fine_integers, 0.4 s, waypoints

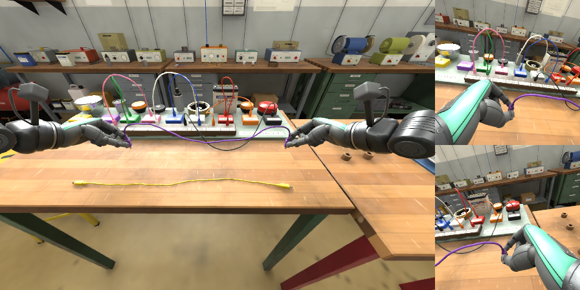R 524 -214 959, 22 67 -71, 95 -31 0, 0, tips 13 36 125, 16 59 125, 7 44 68, -10 42 60, -21 41 54. L 527 274 957, 21 -67 -71, -95 -30 0, 1, tips 13 -34 125, 16 -57 126, 6 -44 68, -10 -42 60, -21 -40 55. Base. Head 0 27. Camera 188 0 1223, 77 0 -64, 0 -100 0
52411,-21415,95907,-20685,-14929,-8489,27,1350,3619,12470,1568,5914,12525,680,4377,6753,-1012,4161,6029,-2149,4081,5419,52668,27424,95717,20592,-15024,8498,99,1348,-3415,12472,1599,-5655,12606,644,-4373,6754,-1035,-4164,6030,-2140,-4037,5472,0,0,0,10,4707

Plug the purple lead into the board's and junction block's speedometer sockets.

52408,-21411,95906,-20683,-14929,-8488,0,1420,4037,12367,1617,5493,12401,676,4379,6766,-1025,4187,6037,-2099,4078,5415,52666,27423,95722,20591,-15022,8499,0,1465,-4067,12251,1694,-5025,12418,642,-4372,6764,-1057,-4191,6034,-2094,-4029,5469,-267,2428,0,2,4707
